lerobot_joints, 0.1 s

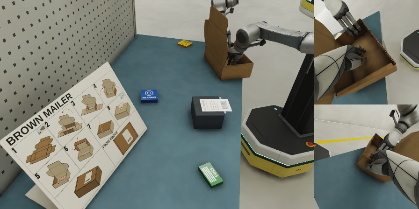R joints 63 64 -82 120 88 -38 -24, 524 -159 899, 0 -3 -100, 6 100 -3, 5, tips 25 81 121, 29 102 133, 6 104 142, -18 102 134. L joints 61 45 -73 107 78 -58 -20, 574 80 877, 1 20 -98, 1 98 20, 35, tips 26 -88 116, 33 -133 123, 6 -145 128, -22 -135 124. Torso joints 783. Base. Camera 1214 1033 1540, -19 -75 -63, -97 24 0
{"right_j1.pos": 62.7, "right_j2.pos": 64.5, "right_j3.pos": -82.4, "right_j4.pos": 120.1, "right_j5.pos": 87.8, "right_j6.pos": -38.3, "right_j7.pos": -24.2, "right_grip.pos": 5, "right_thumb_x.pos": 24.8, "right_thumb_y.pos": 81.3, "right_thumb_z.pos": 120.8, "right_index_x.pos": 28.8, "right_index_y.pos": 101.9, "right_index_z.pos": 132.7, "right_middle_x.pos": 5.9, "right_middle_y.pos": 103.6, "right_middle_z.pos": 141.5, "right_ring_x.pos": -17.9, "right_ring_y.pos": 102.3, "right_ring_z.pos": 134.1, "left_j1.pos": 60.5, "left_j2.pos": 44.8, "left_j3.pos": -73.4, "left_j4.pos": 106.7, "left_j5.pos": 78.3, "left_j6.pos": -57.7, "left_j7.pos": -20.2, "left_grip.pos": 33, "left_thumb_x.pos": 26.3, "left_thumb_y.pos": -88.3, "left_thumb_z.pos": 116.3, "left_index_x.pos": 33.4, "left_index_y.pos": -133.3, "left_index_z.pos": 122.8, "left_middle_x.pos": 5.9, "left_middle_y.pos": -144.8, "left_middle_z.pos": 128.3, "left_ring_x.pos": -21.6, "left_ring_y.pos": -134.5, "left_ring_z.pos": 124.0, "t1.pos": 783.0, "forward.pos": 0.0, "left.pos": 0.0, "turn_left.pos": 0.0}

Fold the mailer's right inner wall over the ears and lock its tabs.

{"right_j1.pos": 62.8, "right_j2.pos": 64.9, "right_j3.pos": -82.2, "right_j4.pos": 120.2, "right_j5.pos": 88.2, "right_j6.pos": -38.3, "right_j7.pos": -24.1, "right_grip.pos": 0, "right_thumb_x.pos": 26.8, "right_thumb_y.pos": 91.3, "right_thumb_z.pos": 112.8, "right_index_x.pos": 27.2, "right_index_y.pos": 89.8, "right_index_z.pos": 133.3, "right_middle_x.pos": 5.9, "right_middle_y.pos": 100.1, "right_middle_z.pos": 141.5, "right_ring_x.pos": -15.9, "right_ring_y.pos": 88.3, "right_ring_z.pos": 134.1, "left_j1.pos": 61.4, "left_j2.pos": 43.7, "left_j3.pos": -75.0, "left_j4.pos": 105.6, "left_j5.pos": 77.3, "left_j6.pos": -60.1, "left_j7.pos": -18.8, "left_grip.pos": 19, "left_thumb_x.pos": 26.4, "left_thumb_y.pos": -88.3, "left_thumb_z.pos": 116.3, "left_index_x.pos": 33.7, "left_index_y.pos": -132.8, "left_index_z.pos": 122.6, "left_middle_x.pos": 5.8, "left_middle_y.pos": -124.6, "left_middle_z.pos": 138.2, "left_ring_x.pos": -21.5, "left_ring_y.pos": -134.5, "left_ring_z.pos": 124.0, "t1.pos": 782.6, "forward.pos": 0.0, "left.pos": -0.1, "turn_left.pos": 0.0}
